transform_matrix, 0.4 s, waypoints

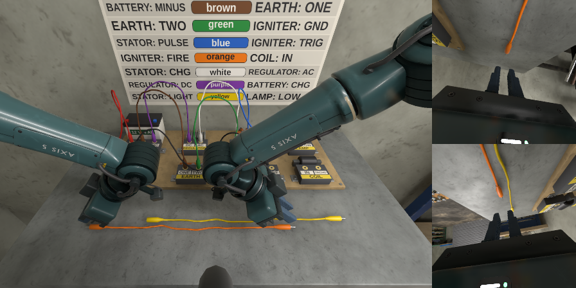R 358 -156 70, 0 -71 -71, 100 -1 0, 17. L 359 276 70, 0 70 -71, -100 0 0, 17. Base. Head 0 40. Camera 114 0 468, 76 0 -64, 0 -100 0
right matrix: 0.009 1.000 -0.003 0.358 0.708 -0.008 -0.706 -0.156 -0.706 0.004 -0.708 0.070; gripper: 0.017
left matrix: 0.003 -1.000 -0.001 0.359 -0.710 -0.003 0.704 0.276 -0.704 -0.001 -0.710 0.070; gripper: 0.017
base: 0.000 0.000 0.000
head: -0.001 0.701

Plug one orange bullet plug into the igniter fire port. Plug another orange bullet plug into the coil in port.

right matrix: 0.008 1.000 -0.003 0.358 0.709 -0.008 -0.705 -0.155 -0.705 0.004 -0.709 0.016
left matrix: 0.004 -1.000 -0.001 0.359 -0.711 -0.003 0.703 0.275 -0.703 -0.002 -0.711 0.017
